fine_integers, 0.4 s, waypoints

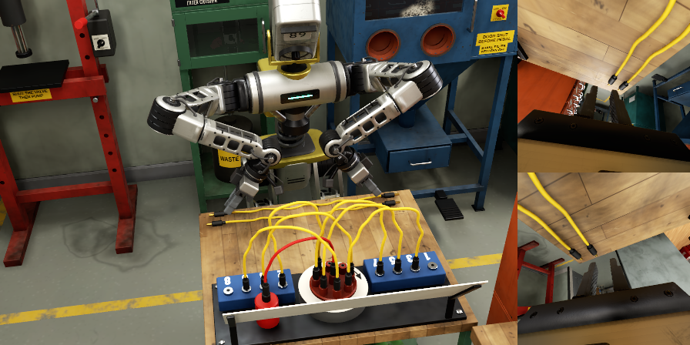R 323 -262 85, -3 -59 -81, 98 -19 10, 24. L 354 153 88, 6 59 -81, -99 -3 -10, 24. Base. Camera 1681 -372 1168, -80 12 -58, 19 98 -6
32254,-26198,8500,20383,16308,-5704,2363,35368,15346,8846,-18900,17715,5160,2361,0,0,0

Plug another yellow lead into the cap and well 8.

29751,-27108,4721,18334,17046,-7624,2363,33309,18451,4727,-16870,18137,6945,2361,-3,1,1
